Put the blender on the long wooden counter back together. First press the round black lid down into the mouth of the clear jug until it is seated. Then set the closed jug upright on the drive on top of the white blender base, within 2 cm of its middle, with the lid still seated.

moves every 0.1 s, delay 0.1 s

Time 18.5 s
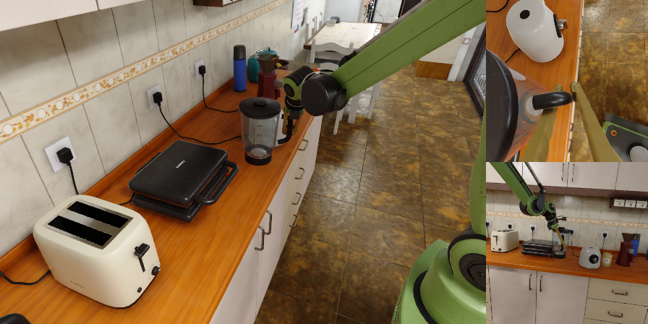C535 R542636498501587549599505490013e608499369

R504454515
R506455519
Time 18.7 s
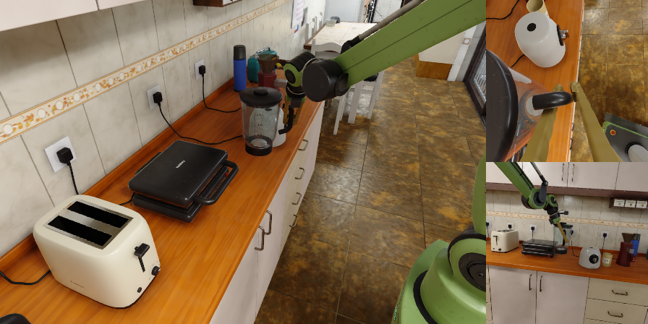C535 R542627501501587549599505490013e611498366

R506461526
R507467531
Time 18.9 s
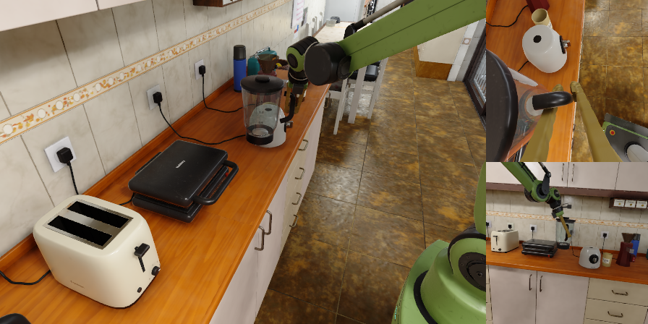C535 R543618505500587549599505490013e613497363

R509475536
R509482536501499502500
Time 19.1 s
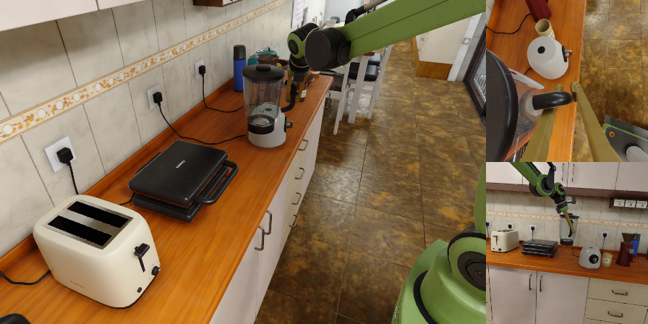C535 R545611512501587549599505490013e613497365

R507490530
R505494520
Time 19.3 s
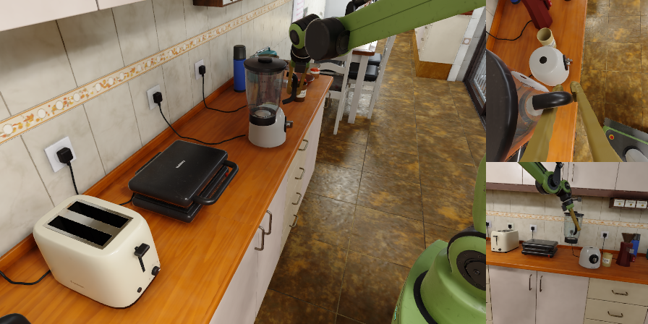C535 R547608520501587549599505490013e612498369

R503495508
hold
